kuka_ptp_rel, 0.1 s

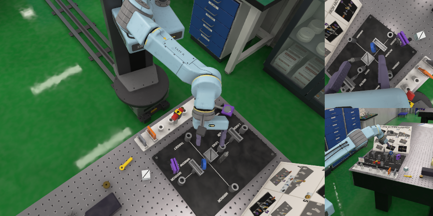R joints 26 65 60 62 111 -66 81, 826 -70 184, 57 -25 -79, -41 -91 0, 66. Torso joints 519. Camera 1010 -309 860, -44 22 -87, 40 92 3

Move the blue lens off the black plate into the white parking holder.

PTP_REL {A1 -1.13, A2 2.06, A3 -0.35, A4 -3.05, A5 -0.47, A6 0.72, A7 -1.53}
GRIP(30.7)
